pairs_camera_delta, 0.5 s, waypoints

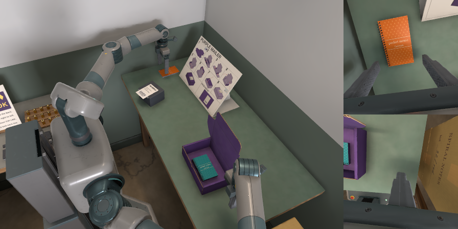R 235 348 998, 1 68 74, 36 69 -63, 0. L -57 -317 1729, 1 68 73, 41 67 -62, 104. Base. Camera 1118, -1 -68 -74

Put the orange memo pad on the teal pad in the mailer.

R: position x=-1 y=+0 z=-1 rotation rx=-0.1 ry=-0.1 rz=+0.0 grip=+1 | L: position x=+0 y=+0 z=-1 rotation rx=+0.3 ry=+0.0 rz=+0.1 | base forward=+19 left=+1 turn_left=+0.0
